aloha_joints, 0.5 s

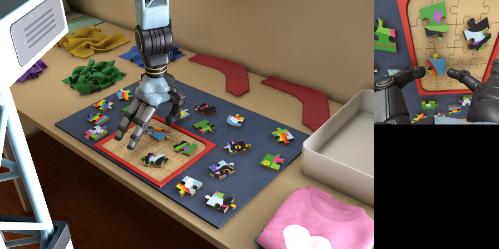R joints 17 75 2 105 -49 2 -111, 579 -129 802, -2 1 -100, -80 60 2, 47, tips 0 -36 158, 30 124 157, 0 34 160, -30 124 157. Torso joints 808. Camera -423 -435 1520, 81 18 -56, 19 -98 -4
[0.290, 1.303, 0.043, 1.831, -0.848, 0.042, -1.932, 0.31, 0.000, -0.036, 0.158, 0.030, 0.124, 0.157, 0.000, 0.034, 0.160, -0.030, 0.124, 0.157, 0.808]

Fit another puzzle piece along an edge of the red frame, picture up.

[0.277, 1.335, 0.034, 1.806, -0.841, 0.030, -1.919, 0.31, 0.000, -0.036, 0.158, 0.030, 0.125, 0.157, 0.000, 0.033, 0.160, -0.030, 0.125, 0.157, 0.808]
